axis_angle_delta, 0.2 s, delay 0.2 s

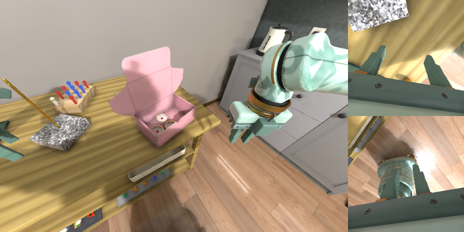R 411 -188 140, 0 1 -100, 1 -100 -1, 26. L 389 458 129, 2 -1 -100, -64 -76 0, 74. Base. Head 0 46. Camera 224 0 428, 69 0 -72, 0 -100 0

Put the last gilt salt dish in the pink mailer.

right position: 0.0 0.0 0.0
left position: -3.2 9.9 -0.1; rotation: 0.31 0.00 0.95 1.7; gripper: 8.0
base: 0.0 0.0 0.0
head: -0.1 0.0
